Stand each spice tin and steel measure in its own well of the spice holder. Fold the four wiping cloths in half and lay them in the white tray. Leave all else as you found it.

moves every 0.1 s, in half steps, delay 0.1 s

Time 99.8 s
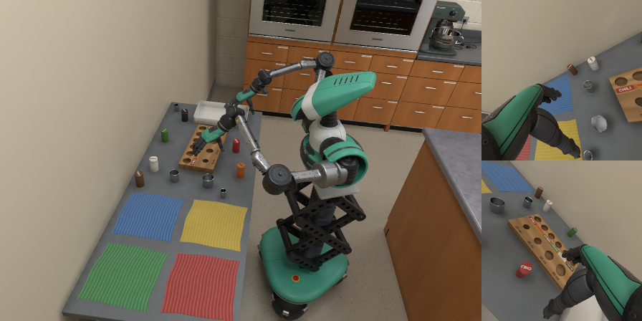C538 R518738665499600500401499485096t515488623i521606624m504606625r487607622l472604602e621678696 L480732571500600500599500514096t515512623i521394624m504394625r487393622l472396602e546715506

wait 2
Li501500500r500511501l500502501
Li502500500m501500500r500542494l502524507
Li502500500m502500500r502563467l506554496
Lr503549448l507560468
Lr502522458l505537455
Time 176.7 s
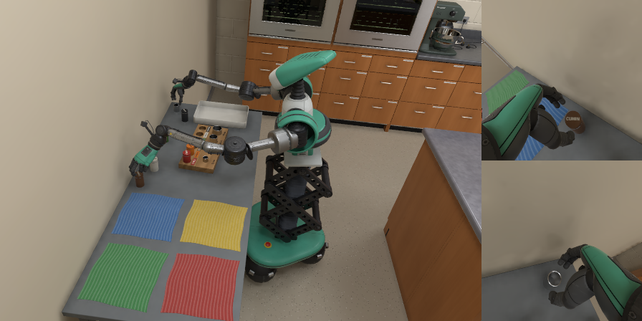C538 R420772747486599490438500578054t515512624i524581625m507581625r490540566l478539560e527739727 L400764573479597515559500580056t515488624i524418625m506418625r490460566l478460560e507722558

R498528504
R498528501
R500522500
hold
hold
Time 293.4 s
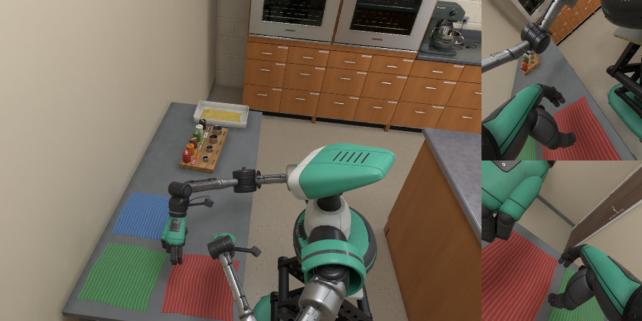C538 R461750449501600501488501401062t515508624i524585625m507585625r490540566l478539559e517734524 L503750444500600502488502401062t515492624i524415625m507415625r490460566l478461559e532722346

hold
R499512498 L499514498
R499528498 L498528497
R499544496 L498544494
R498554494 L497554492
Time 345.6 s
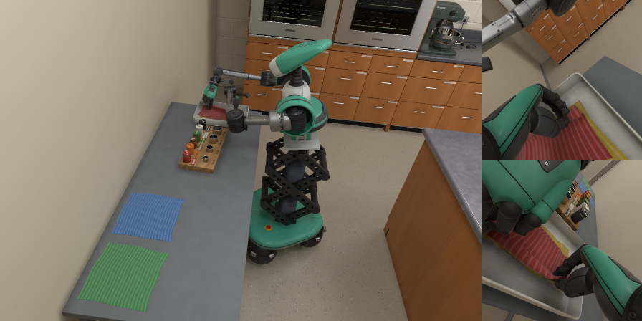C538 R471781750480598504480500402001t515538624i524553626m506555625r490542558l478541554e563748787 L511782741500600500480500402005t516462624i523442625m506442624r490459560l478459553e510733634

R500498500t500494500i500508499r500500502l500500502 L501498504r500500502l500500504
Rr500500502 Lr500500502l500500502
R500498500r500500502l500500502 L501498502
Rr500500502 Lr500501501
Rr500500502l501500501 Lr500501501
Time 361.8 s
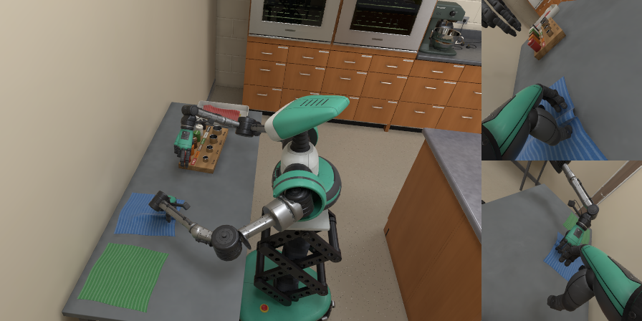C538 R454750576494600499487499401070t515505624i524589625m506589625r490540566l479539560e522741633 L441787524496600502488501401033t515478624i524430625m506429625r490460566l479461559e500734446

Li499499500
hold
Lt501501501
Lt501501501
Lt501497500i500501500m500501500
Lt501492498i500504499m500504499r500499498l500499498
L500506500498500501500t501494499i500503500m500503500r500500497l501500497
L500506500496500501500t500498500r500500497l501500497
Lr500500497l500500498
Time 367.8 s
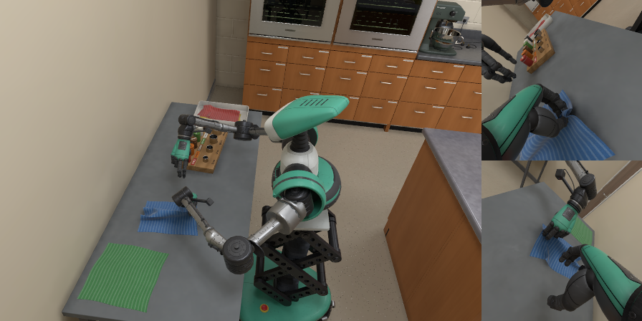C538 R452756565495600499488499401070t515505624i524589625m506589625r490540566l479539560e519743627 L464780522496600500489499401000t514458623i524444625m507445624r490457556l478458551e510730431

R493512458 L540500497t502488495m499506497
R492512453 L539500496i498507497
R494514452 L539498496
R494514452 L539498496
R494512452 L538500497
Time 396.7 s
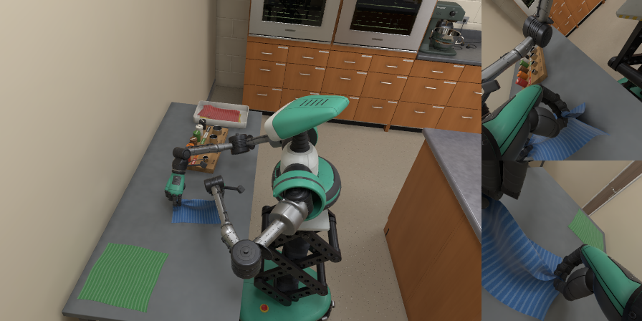C538 R447777535493600501488501401001t516535623i523552625m506551624r490543556l478542551e514750609 L492767528495600500489500401000t514458622i524445625m506445624r490457556l478458551e515726425

R499460498502500509500m499492497 L500476503
R499460498502500509500t501516495 L501476502
R497458500500500507500i499491496 L501474502
R497458500499500506500t501517494 L500472503
R499458498501498504500m500492496 L500468503
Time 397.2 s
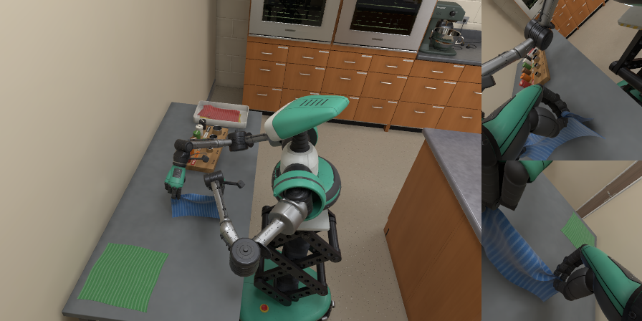C538 R447766535485599502488501401001t515535624i523552625m505550625r490543556l478542551e512747610 L492761528497600501489500401000t514458622i524445625m506445624r490457556l478458551e514725426

R499458498 L500466503
R500458500501500502500i497492497 L501464502
R500458500 L500462500
R498458501t501518494 L498460501
R497458500 L498460501
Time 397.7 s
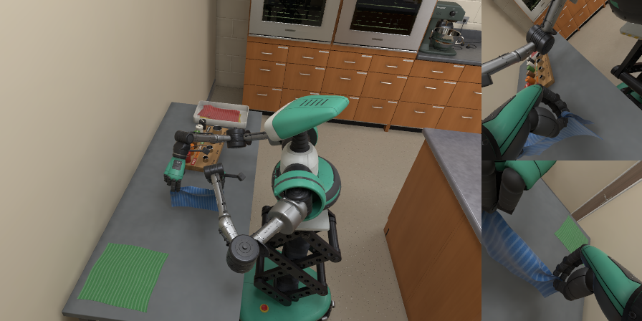C538 R446755534483598503489501401001t515534624i524551625m506550625r490543556l478542551e510742609 L492752529497600501489500401000t514458622i524445625m506445624r490457556l478458551e512722427

R497458500i497491497 L500462503
R500458500 L500462503e492480506
R500458500 L498460501
R498458501i498490496m499492496 L500462500
R498464501t502519494 L501466502
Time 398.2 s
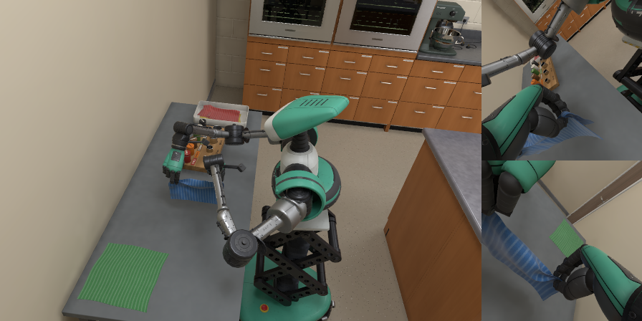C538 R446744535483598503489501401001t515534624i523551626m506549625r490543556l478542551e507736608 L492741529496600501489500401000t514458622i524445625m506445624r490457556l478458551e510718429

R500470500 L501472502
R500478500 L500478500
R499482498 L498484501
R499490498 L498492501
hold
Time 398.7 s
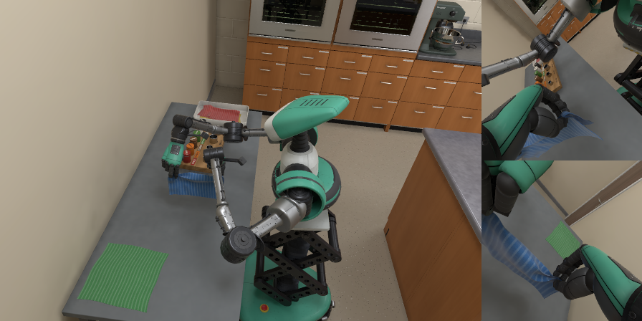C538 R446737535483598503489501401001t515534625i524551626m505549625r490543556l478542551e506732606 L492734530497600501489500401000t514458622i524445625m506445624r490457556l478458551e509716430

hold
hold
hold
L502498499
hold
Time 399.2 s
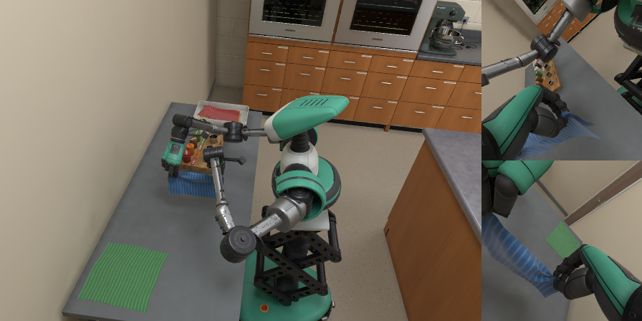C538 R445737534483598503489501401001t515534625i524551626m505549625r490543556l478542551e506731606 L491734530497600501489500401000t514458622i524445625m506445624r490457556l478458551e508716430

hold
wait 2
B500498500
B500494500
B500487500
B500479500
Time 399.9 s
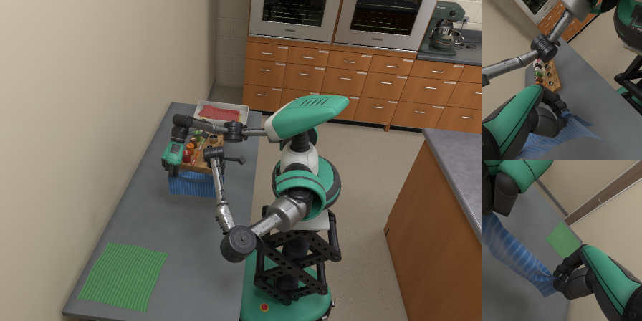C538 R446737535483598503489501401001t515534625i524551626m505549625r490543556l478542551e506731607 L492734530497600501489500401000t514458622i524445625m506445624r490457556l478458551e509716431

B500472500
B500466500
L501500504 B499460499
B499454499
R502498503498500501500 B500449500
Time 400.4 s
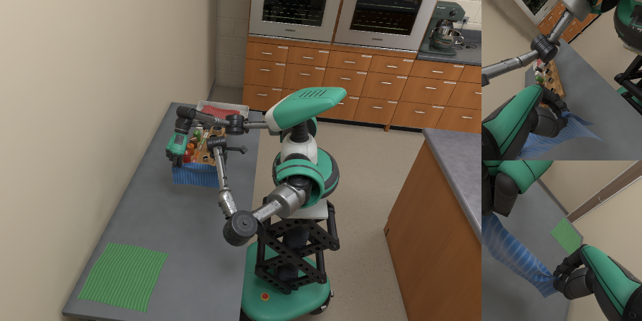C538 R448737553483598503489501401001t515534625i524551626m505549625r490543556l478542551e508731623 L494734548497600501488500401000t514458622i524445625m506445624r490457556l478458551e511716447

B500445500
B499441499
B499437499
B500435500
B500433500
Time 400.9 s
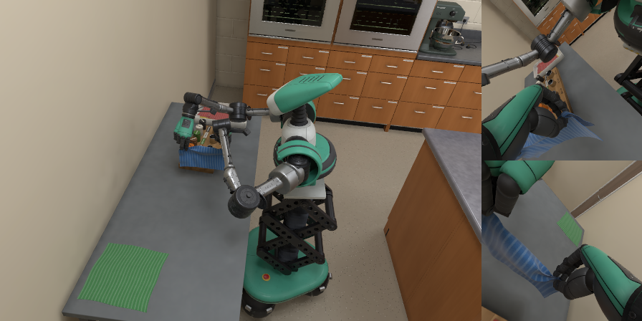C538 R452737585482598503488501401001t515534625i524551626m505549625r490543556l478542551e512732653 L498734579497600501488500401000t514458622i524445625m506445624r490457556l478458551e514716477

B499432499
B499432499
B499433499
B500433499
B500435500
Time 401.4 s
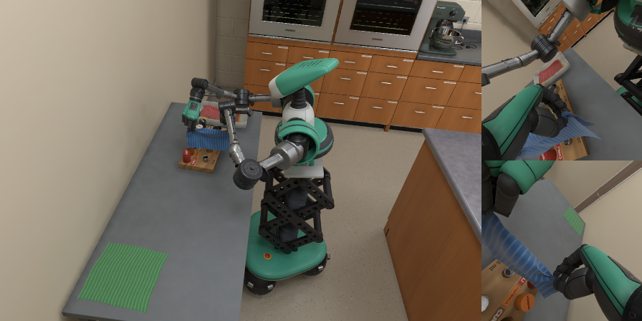C538 R457736621482598502488500401001t515534625i524551626m505549625r490543556l478542551e517732689 L503734616497600500488500401000t514458622i524445625m506445624r490457556l478458551e519716513

B500438500
B499442499
B499447499
B499451500
B500456500
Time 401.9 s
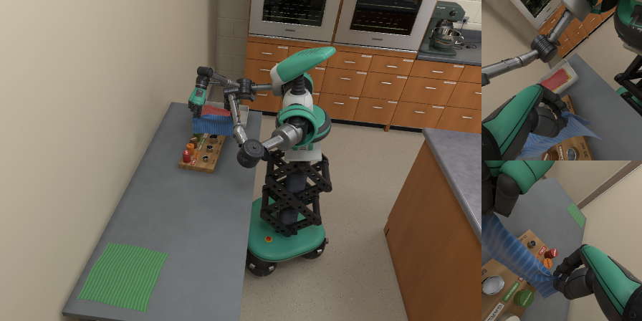C538 R461736653482598502488500401001t515534625i524551626m505549625r490543556l478542551e521732721 L507734647497600500488500401000t514458622i524445625m506445624r490457556l478458551e523716545

B500462500
B500469499
B500475499
B500482500
B500489500
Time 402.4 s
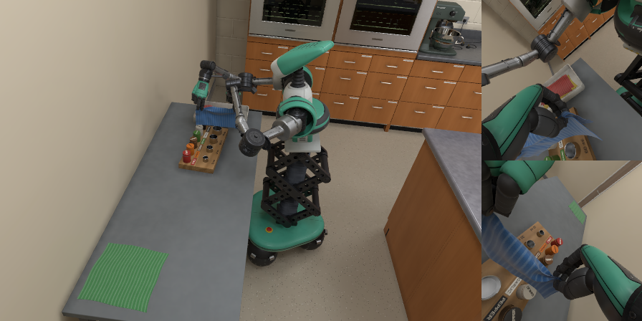C538 R463736671482598502488500401001t515534625i524551626m505549625r490543556l478542551e524732740 L509734665497600500488500401000t514458622i524445625m506445624r490457556l478458551e525716564

hold
hold
hold
hold
hold
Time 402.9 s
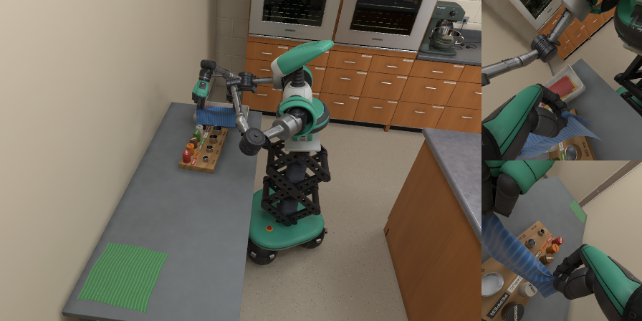C538 R463737671482598503488501401001t515534625i524551626m505549625r490543556l478542551e524732743 L509734666497600501488500401000t514458622i524445625m506445624r490457556l478458551e525716567

hold
hold
hold
hold
hold
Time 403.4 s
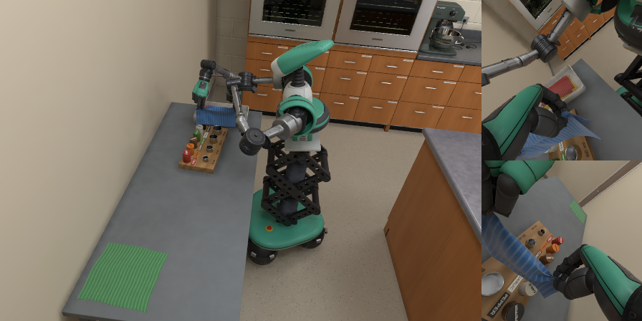C538 R463737672482598503488500401001t515534625i524551626m505549625r490543556l478542551e524732743 L509734666497600501488500401000t514458622i524445625m506445624r490457556l478458551e525716567

hold
hold
hold
hold
hold
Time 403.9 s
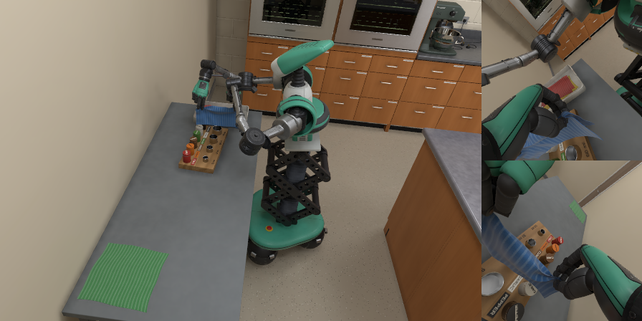C538 R463737672482598503488500401001t515534625i524551626m505549625r490543556l478542551e524732743 L509734666497600501488500401000t514458622i524445625m506445624r490457556l478458551e525716567

hold
hold
hold
hold
hold
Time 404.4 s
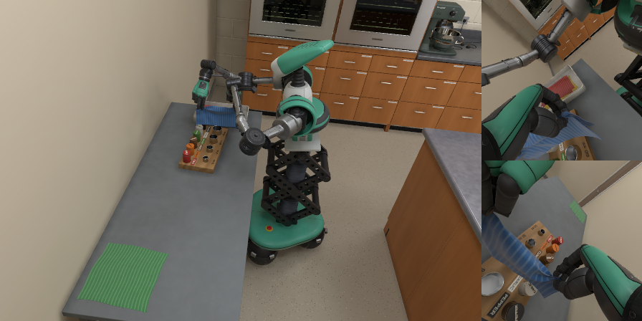C538 R463737672482598503488500401001t515534625i524551626m505549625r490543556l478542551e524732743 L509734666497600501488500401000t514458622i524445625m506445624r490457556l478458551e525716567

hold
hold
hold
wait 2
R500500507498500501500 L502502509498500501500
R500502517497500500500 L502504519496500501500
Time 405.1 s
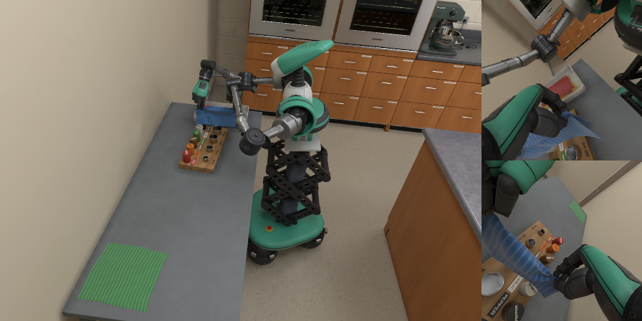C538 R463737672482598503488500401001t515534625i524551626m505549625r490543556l478542551e524732743 L509734666497600501488500401000t514458622i524445625m506445624r490457556l478458551e525716567

R502504529494500499500 L500506530496500501500
R502506539493500500500 L500506537494500502500
R501508542493500500500 L501508542493500500500
R500506540493500500500 L501508542493498500500
R502506539493500500500 L503508540494498502500
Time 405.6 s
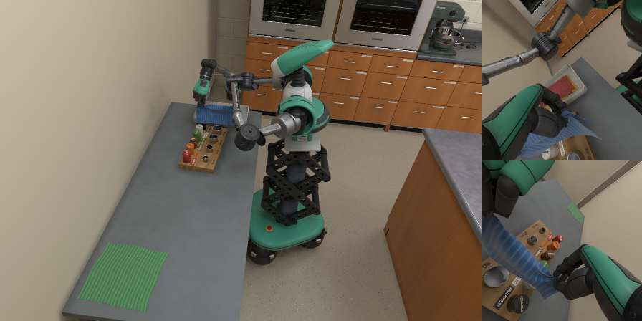C538 R463738679482598498488495401001t515534625i524551626m505550625r490543556l478542551e527735749 L509736674496600495488495401000t514458622i524445625m506445624r490457556l478458551e519715575

R502506539493500500500 L503508540494500502500
R502506539493498500500 L503508540494500502500
R502506539493498500500 L500508540492500503500
R502508539493500500500m500491495 L500510540492500503500e481484544
R502506539493500500500 L503510540493500500500
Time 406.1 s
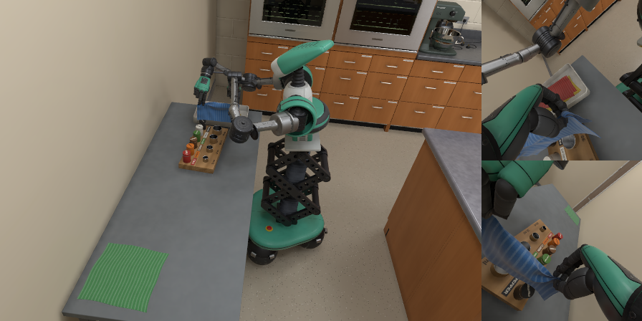C538 R464740689481598491489488401001t515534625i524551626m505550626r490543556l478542551e531740756 L510738685494599489488488401000t514458622i524445625m506445624r490457556l478458551e513713587

R501510534493500500500 L503512538494500502500
R501512532494500499500m501491495 L502516533496500501500
R501522524494500499500 L501522524496500501500
R502528519496500501500 L500528517496500501500
R501534512 L501534514
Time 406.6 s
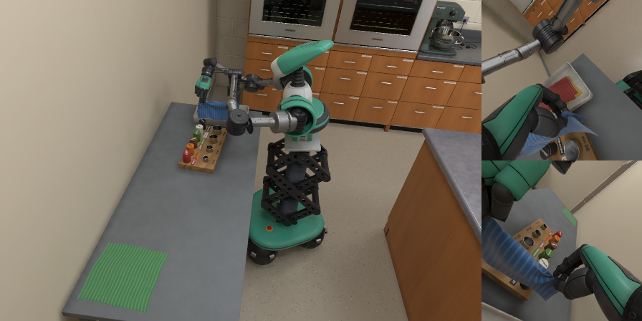C538 R464743698481597485489482402001t515534625i524551626m506550626r490543556l478542551e536744761 L510743694494598483488482402000t514458622i524445625m506445624r490457556l478458551e509711597

R502536509497500500500 L503538510498500501500
R502540509 L503540508497500500500
R502540509496500501500 L502538509497500500500
R503538510 L502538509498500501500
R501536512497500500500 L501536512497500502500
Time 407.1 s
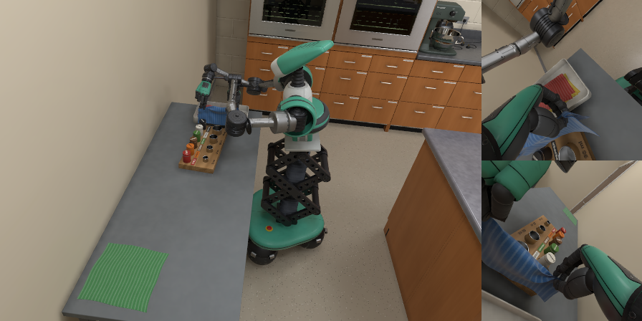C538 R464753701481596482489479403001t515535625i524551626m506550626r490543556l478542551e541750763 L510753697494598480489480403000t514458622i524445625m506445624r490457556l478458551e508715600

R502530516497500500500 L502532516496500501500e497502520
R504524522496500501500 L504526522
R504518529 L504518529496500501500
R505514534496500501500 L504514535
R504508539496500501500 L504510539496500501500
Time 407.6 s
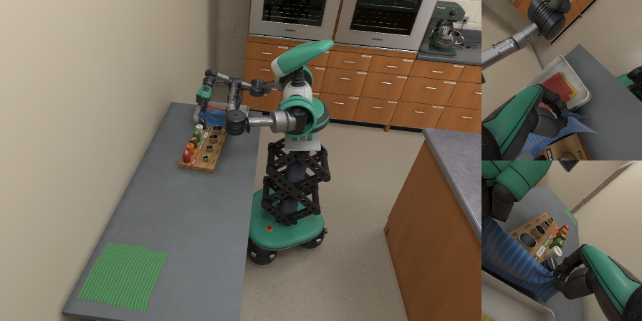C538 R465761706480596479489476403001t515535625i524551626m506550626r490543556l478542551e546753766 L511761702493597477489476404000t514458622i524445625m506445624r490457556l478458551e507717606

R504508539496500501500 L504510539496500501500
R504508539496500501500 L504510539496500501500
R505510536494500499500 L505512536497500502500
R505512534 L504514532497500502500
R503512528497500500500 L505514526
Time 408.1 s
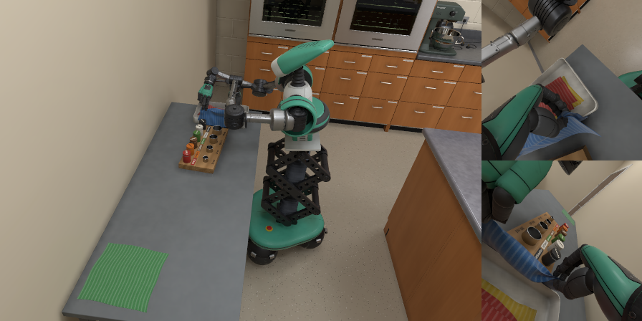C538 R466763716480594474489472405001t515535625i524551626m506550626r490543556l478542551e550755769 L512764712492596473489472405000t514458622i524445625m506445624r490457556l478458551e506717618

R502510519 L503510520497500500500
R502506513498500501500 L502508513
R502504506
R501502502
L500498500
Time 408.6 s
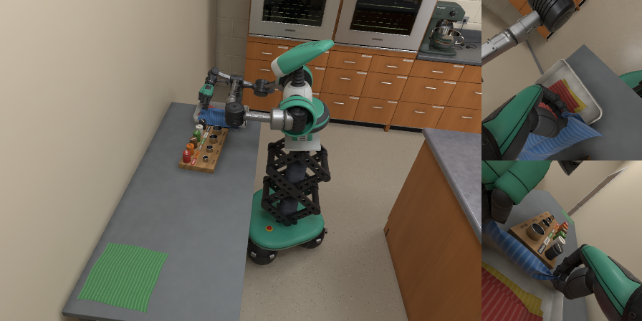C538 R466766721479594473489470405001t515535625i524551626m506550626r490543556l478542551e553756771 L513766717492595471489470405000t514458622i524445625m506445624r490457556l478458551e507718624

hold
R500498500
hold
hold
L500500497
hold
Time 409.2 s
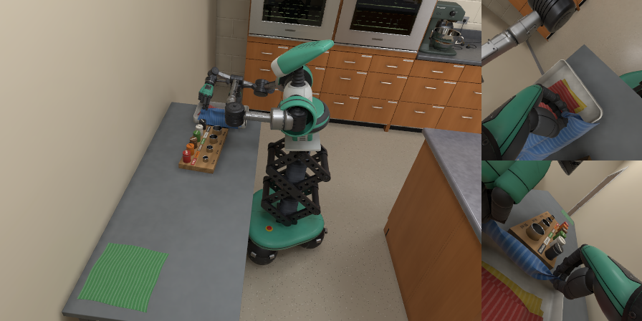C538 R466766721479594473489470405001t515535625i524551626m506550626r490543556l478542551e553756771 L513766717492595471489470405000t514458622i524445625m506445624r490457556l478458551e507717624

hold
hold
R501502504 L501502504
R501506512497500500500 L501506512497500500500
R502510519 L502510519
R502514523496500501500 L502514523496500501500
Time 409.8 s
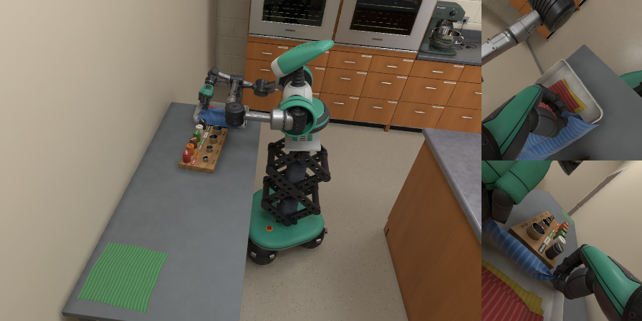C538 R467766722479594472489469405001t515535625i524551626m506550626r490543556l478542551e553756771 L513767717492595470489469405000t514458622i524445625m506445624r490457556l478458551e507718625

R504514525496500501500 L504514525e504496532
R504514525496500501500 L504514525497500502500
R504514525497500500500 L504514525
R504514525497500500500 L504516525497500500500
R504514525497500500500 L502516523497500500500
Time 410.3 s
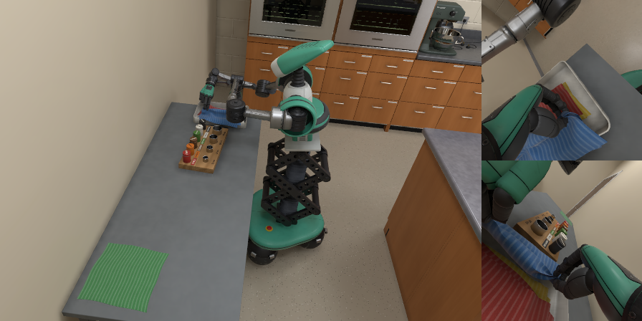C538 R467770728479593469489466407001t515535625i524551626m506550626r490543556l478542551e556757773 L513771724492594467489466406000t514458622i524445625m506445624r490457556l478458551e508718633

R504516525497500500500 L502516523
R504518525497500500500 L502516523498500501500
R502516523 L504514522496500501500
R503512520498500501500 L503512520
R503510518498500501500e508496507 L502512516
